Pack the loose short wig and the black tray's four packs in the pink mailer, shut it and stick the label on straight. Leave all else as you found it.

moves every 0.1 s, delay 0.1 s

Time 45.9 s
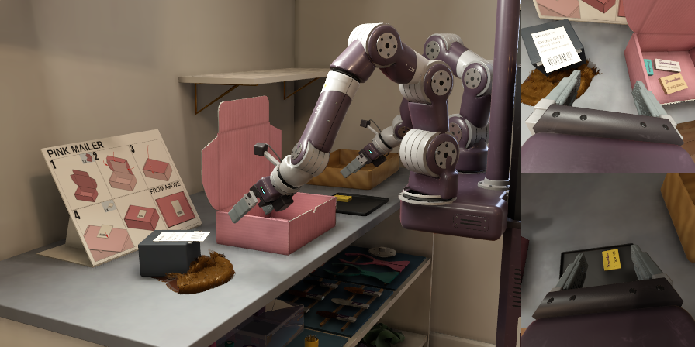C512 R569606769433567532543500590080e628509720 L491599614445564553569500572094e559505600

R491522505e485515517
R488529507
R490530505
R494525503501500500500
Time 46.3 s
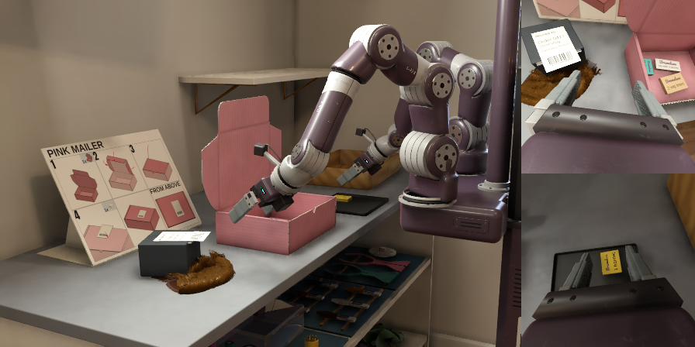C512 R564616772433567532543501590061e621517728 L491599614445564553569500572094e560505600

R498520501
R500516500
R501511500
R501507500
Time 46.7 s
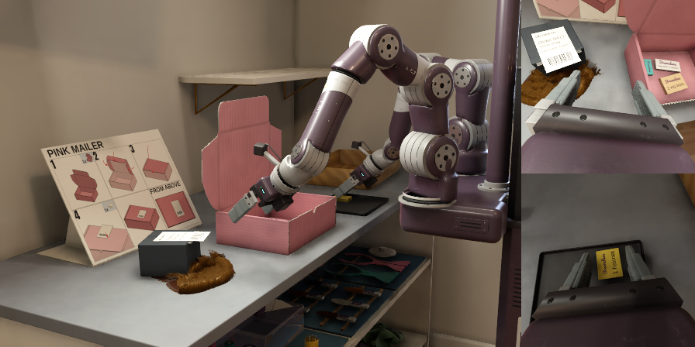C512 R563625772433567532543500590061e618523730 L491599614445564553569500572094e560505600

hold
hold
R501499500
R501499500500500500471
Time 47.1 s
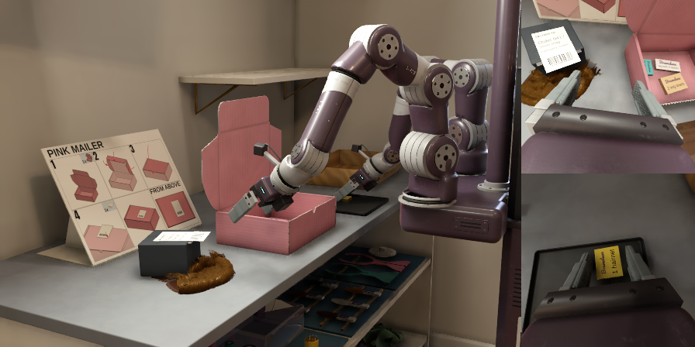C512 R563626772433567532543500590061e618524731 L491599614445564553569500572094e560505600

hold
hold
hold
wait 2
R501495500
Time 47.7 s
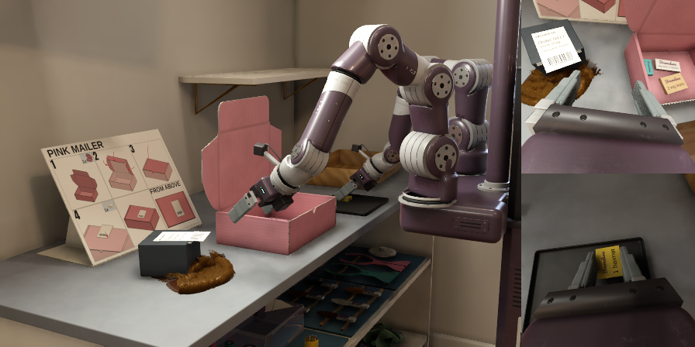C512 R563626772433567532543500590042e618524731 L491599614445564553569500572094e560505600

R500489498500498500500
R496482491500493500500
R491479483500487500500
R484479473500480500500
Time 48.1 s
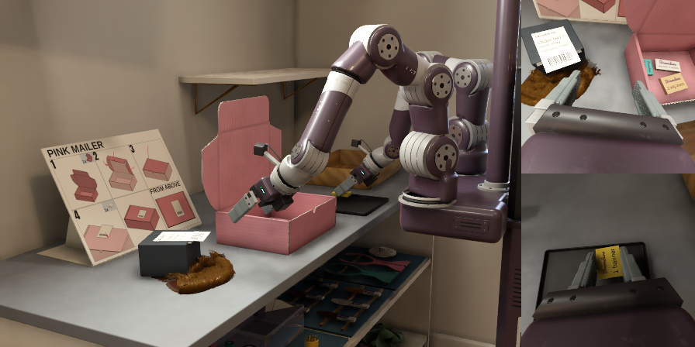C512 R561619768431567526534499594042e620518729 L491599614445564553569500572094e560505600

R480482465499473499500
R479484461499468499500
R480485460499467500500
R480485459499466500500
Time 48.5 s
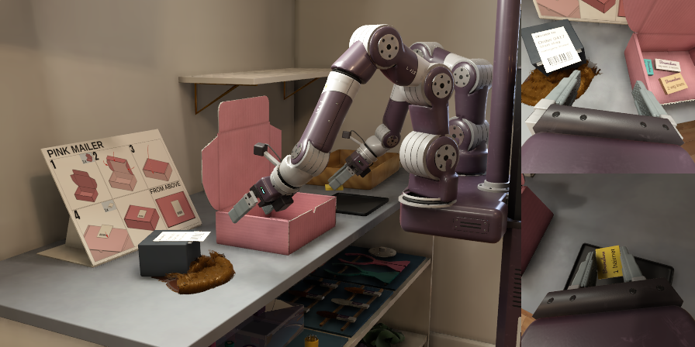C512 R552612753427568496493499600042e617513729 L491599614445564553569500572094e560505600

R481485459499466500500
R482484460499466500500
R483484460499467500500
R483485460500467499500
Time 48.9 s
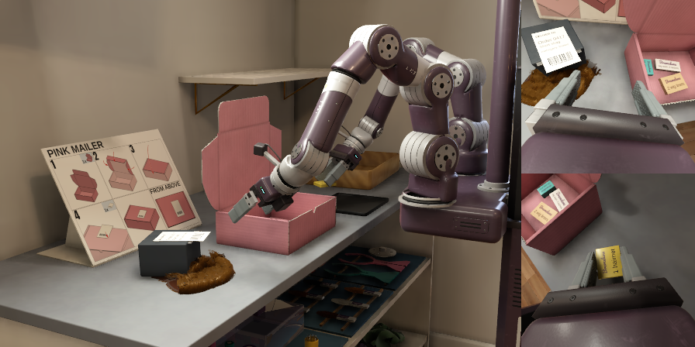C512 R544606737438569463448499585042e610510730 L491599614445564553569500572094e560505600

R483485460500468499500
R483487457500473499500
R482490452500479500500
R480494445500485500500
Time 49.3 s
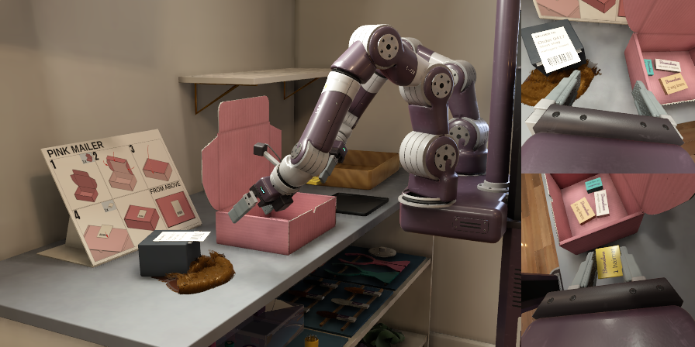C512 R536601719458571443419500559042e601511726 L491599614445564553569500572094e560505600

R478496440501490499500
R477499439501493499500
R477501439501494499500
R478506442501495500500
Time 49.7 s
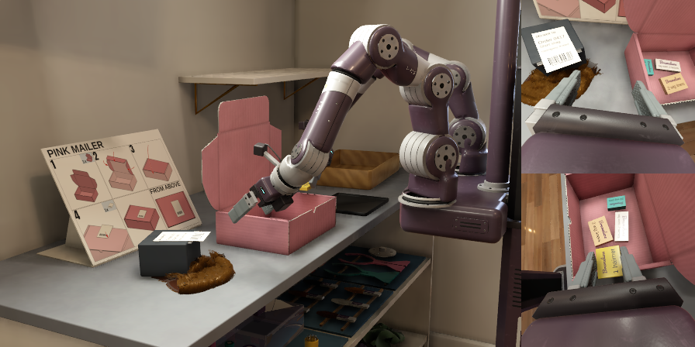C512 R526601693467573440412501548042e593512714 L491599614445564553569500572094e560505600

R479512447500497500500
R480519452
R481523455
R481524456500500501500
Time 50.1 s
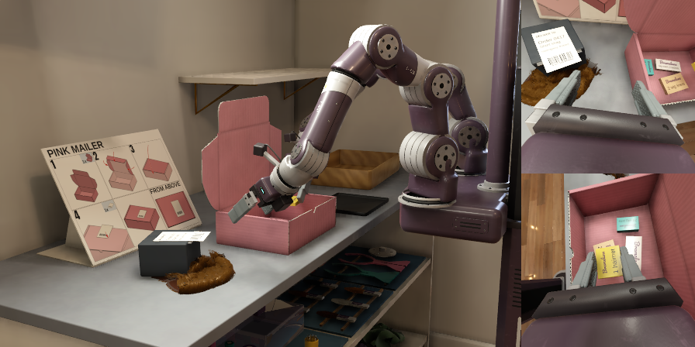C512 R516609672470574439411501546042e584519704 L491599614445564553569500572094e560505600

R481524457
R483525461
R486524467
R490522476
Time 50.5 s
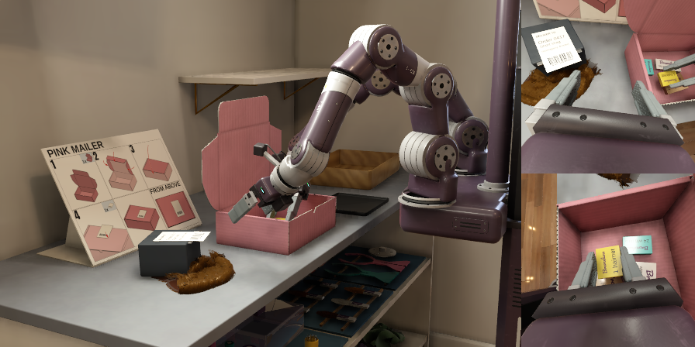C512 R508620656470574440411501545042e577529695 L491599614445564553569500572094e560505600

R494519486
R498514493
R501510497500500500511
R503511499
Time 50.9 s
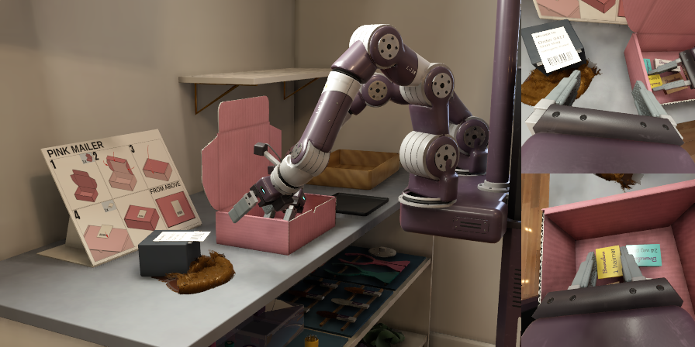C512 R506624652467572439411498545053e575534693 L491599614445564553569500572094e560505600

hold
hold
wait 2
R504504500
R505497502
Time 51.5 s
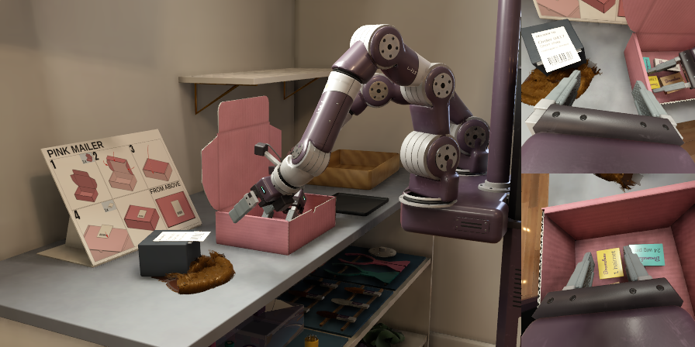C512 R506624652467573440411497545054e575534693 L491599614445564553569500572094e560505600

R509485513
R514472526
R521468540
R525470550
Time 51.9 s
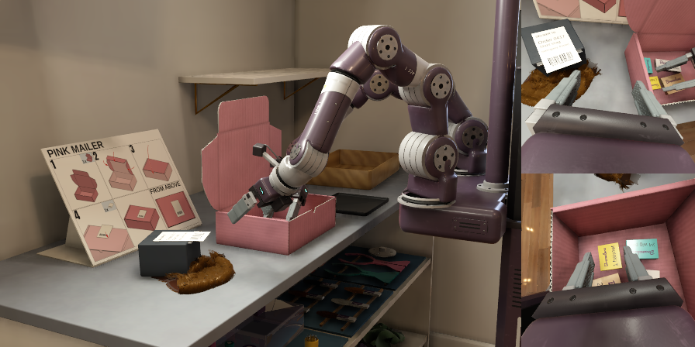C512 R510616660468573440411499546053e580524699 L491599614445564553569500572094e560505600

R527472556
R528473557
R529476558500500500500
R530481558499501500491
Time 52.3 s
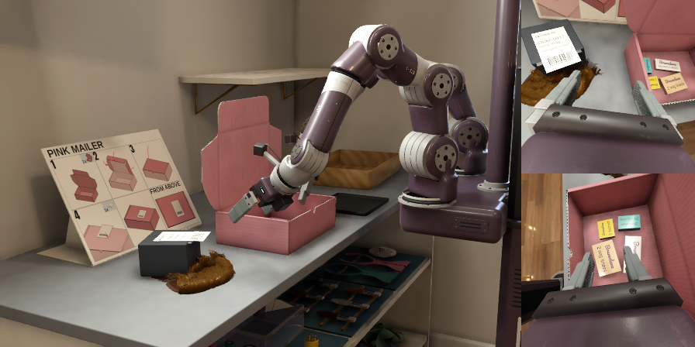C512 R521604683468573440411499546053e591513711 L491599614445564553569500572094e560505600

R531488560499502500500
R531493560499503500500
R526490557498504500500
R519485553498506500500
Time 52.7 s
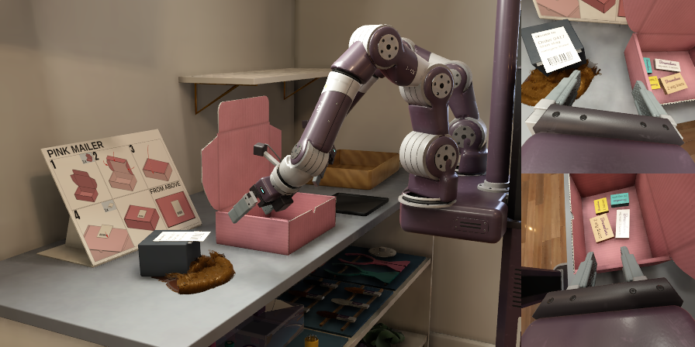C512 R534599708465571440413500550044e600510722 L491599614445564553569500572094e560505600

R511484540498506501500
R506487525499504501500
R502492512
R501497504
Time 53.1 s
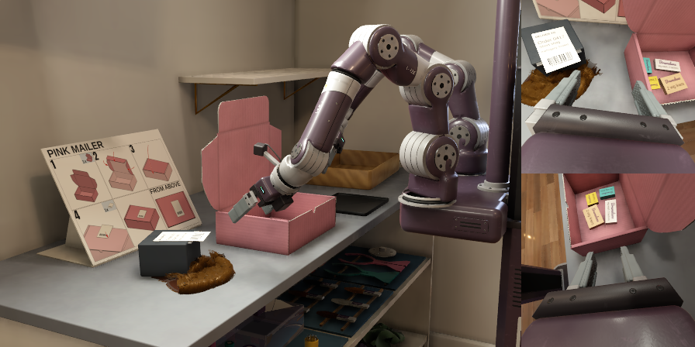C512 R538594723460569441417500556044e604508727 L491599614445564553569500572094e560505600

hold
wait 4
R502499500
hold
hold
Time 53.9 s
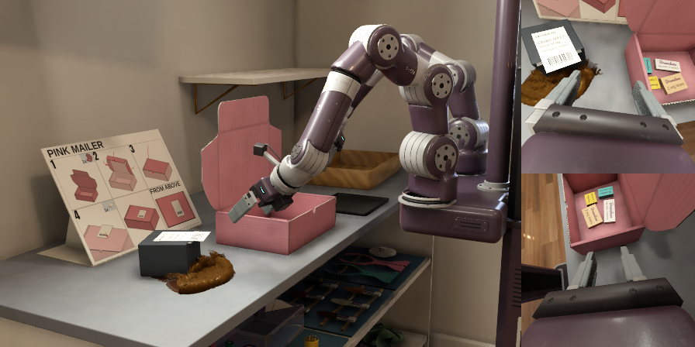C512 R538593723460570441417500556044e604508727 L491599614445564553569500572094e560505600

hold
B499504500
B495514500
B489528501
B485541501
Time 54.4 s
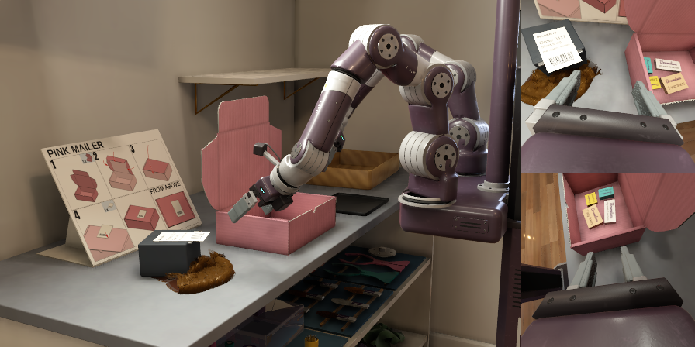C512 R537594721460569440417500556044e603508721 L491598611445565553569501572094e559505594

B482550501
B480554501
B481551501
B484544501
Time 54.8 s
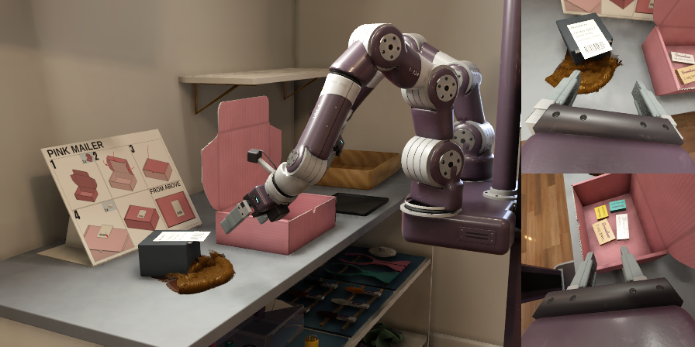C512 R533593696460570441417500556044e599508698 L487599587445564553569500572094e556505571

B488532501
B494518501
hold
hold
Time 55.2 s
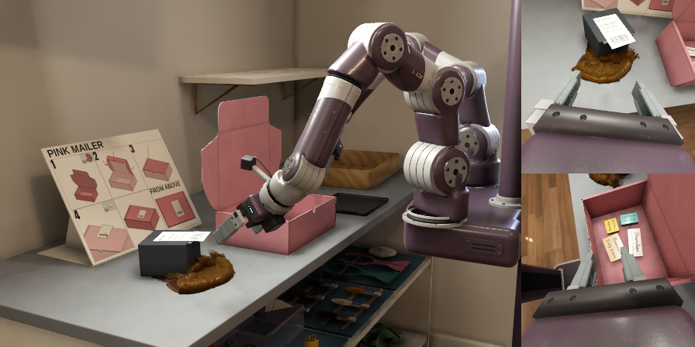C512 R531593684460570441417500555044e597508689 L485599574445564553569500572094e554505562

hold
hold
hold
hold
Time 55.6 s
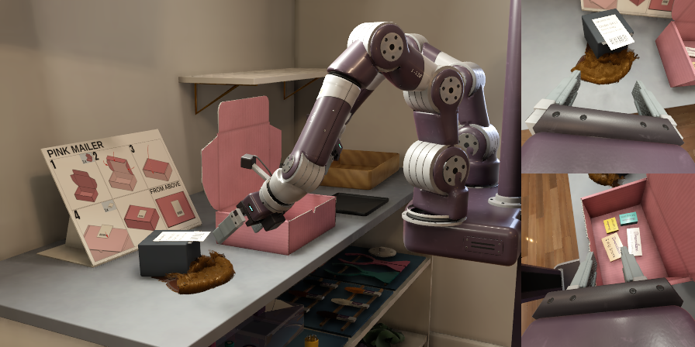C512 R531593685460570440417500555044e597508689 L485599575444564553569500572094e554505562

hold
L501499501
L498503504500499500500
L493509509500497500500
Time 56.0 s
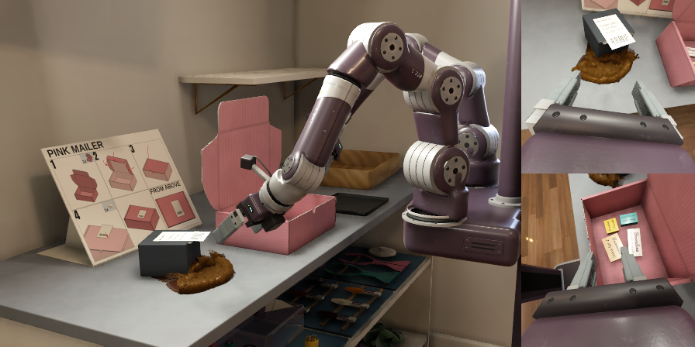C512 R531594685460570440417500555044e597508689 L485599575444564553569500573094e553505562

L485518517500494500500
L479525523500492500500
L477529525500491500500
L479529523499492501500
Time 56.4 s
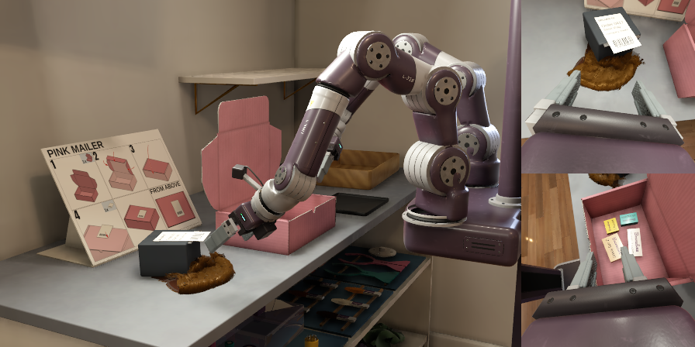C512 R531593685460570440417500555044e597508689 L477608583440565548562499578094e546513567

L485527517499494501500
L491524510500496501500
L495518505
L498511502
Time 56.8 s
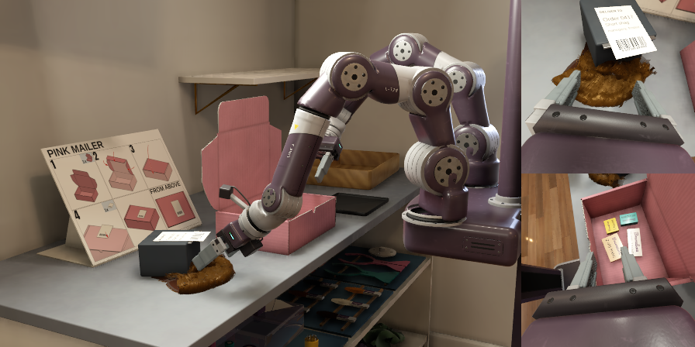C512 R531593685460570440417500555044e597508689 L471619590437564543556500583094e540521570

L500505500
hold
hold
hold
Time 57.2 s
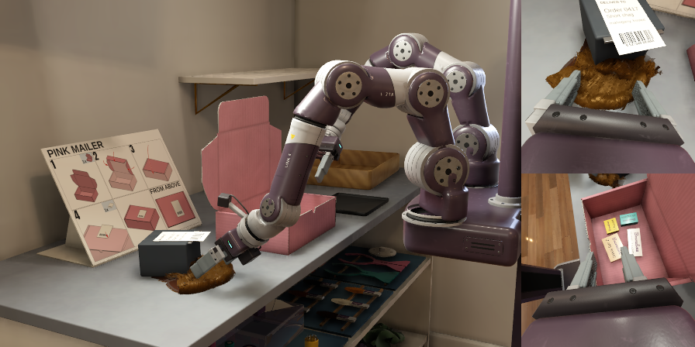C512 R531593685460570440417500555044e597508689 L471622590436564543556500583094e539523570

L501501500
L501504500
L501505500
L501505500
L501504500
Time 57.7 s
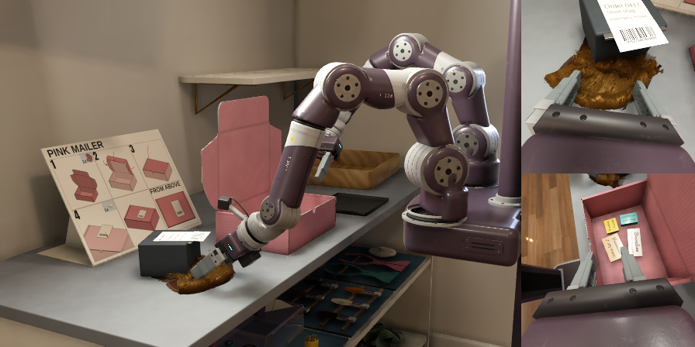C512 R531593685460570440417500555044e597508689 L471624590436564543556500583094e538524570

L501504500
L501504500
L501505500
L501506500
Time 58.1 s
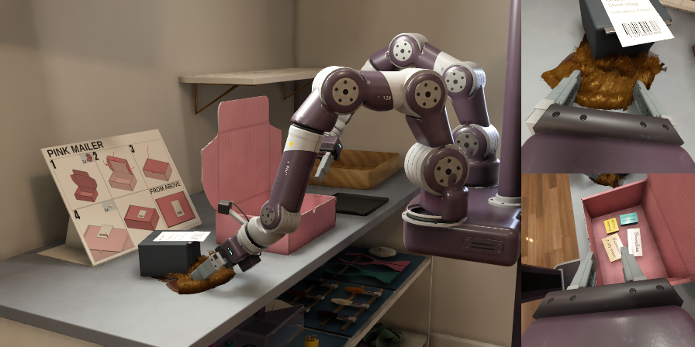C512 R531593685460570440417500555044e597508689 L471626590436564543556500583094e537526570

L501499500
hold
hold
hold
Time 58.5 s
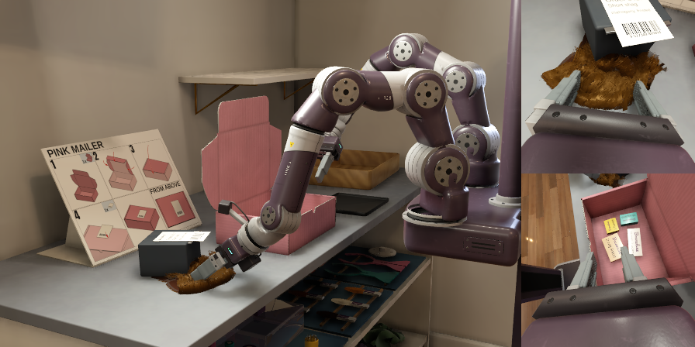C512 R531594685460570440417500555044e597508689 L470626590436564543556500583094e537526570

hold
hold
L501500500500500500490
L501500500500500499490
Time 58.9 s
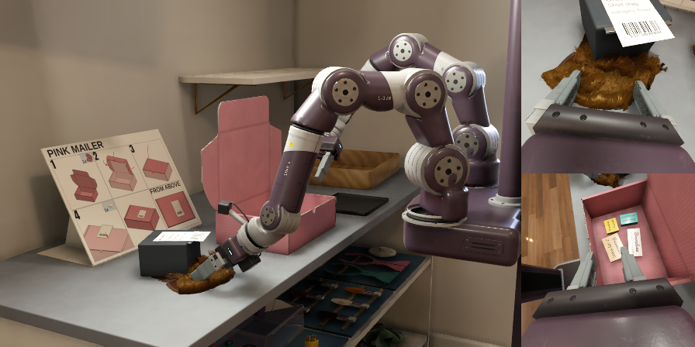C512 R531593685460570440417500555044e597508689 L470625590436564543556500583092e537526570

L501500500500500499490
L502500500500500500490
L502500500500500500490
L501500500500500500490
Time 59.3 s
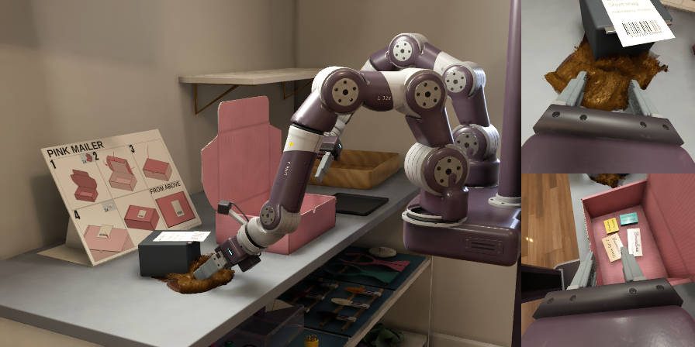C512 R531593685460570440417500555044e597508689 L471625590436564543556500583072e537526570

L501500500500500500490
L501500500500500500490
L501500500500500500490
L501500500500500500490
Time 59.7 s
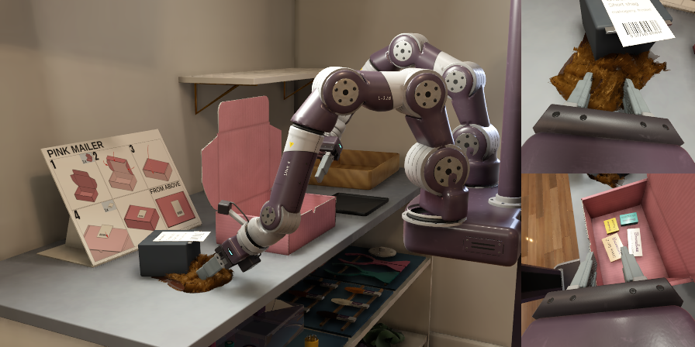C512 R531593685460570440417500555044e597508689 L470625590436564543556500583053e537526570

L502500500500500499490
L502500500500500499490
L501500500500500500490
L501500500500500500490
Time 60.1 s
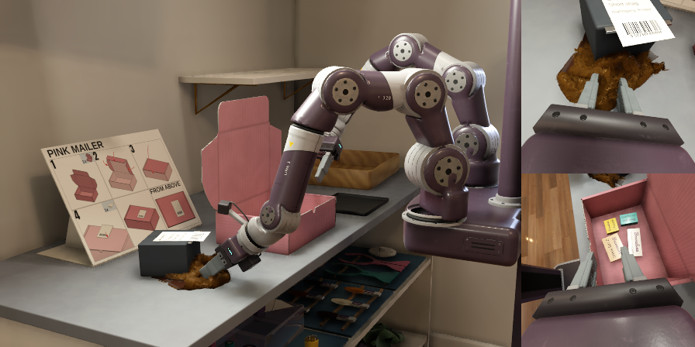C512 R531593685460570440417500555044e597508689 L470625590436564543556500583033e537526570

L501500500500500500490
L501500500500500500490
L501500500500500500490
L502500500500500500492
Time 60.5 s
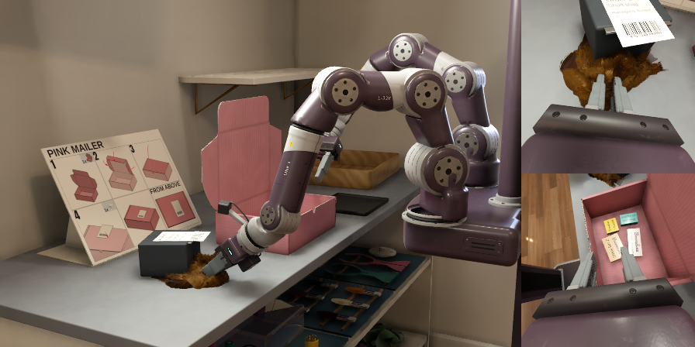C512 R531593685460570440417500555044e597508689 L470625590436564543556500583014e537526570

L502500499500500500493
hold
hold
L501500499499500499500
hold
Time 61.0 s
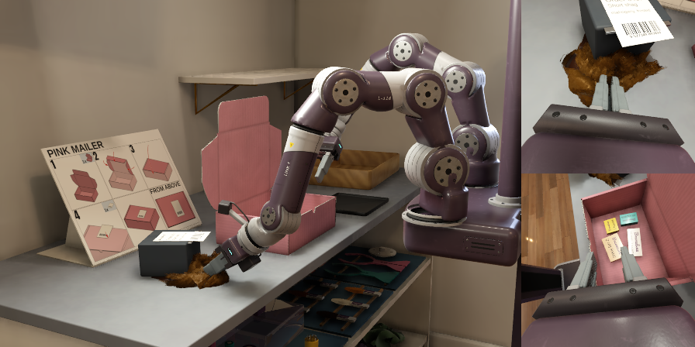C512 R531593685460570440417500555044e597508689 L470625590436564543556500583008e537526570

hold
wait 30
L502498499
L503494499
L505488498
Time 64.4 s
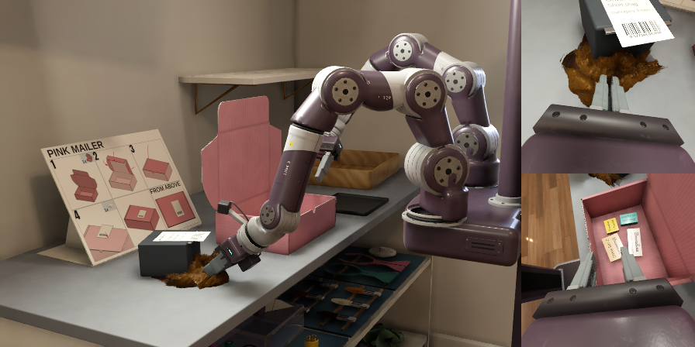C512 R531594685460570440417500555044e597508689 L471625590437564543556500583008e538525570

L506482498
L508479498
L509478497
L510479497
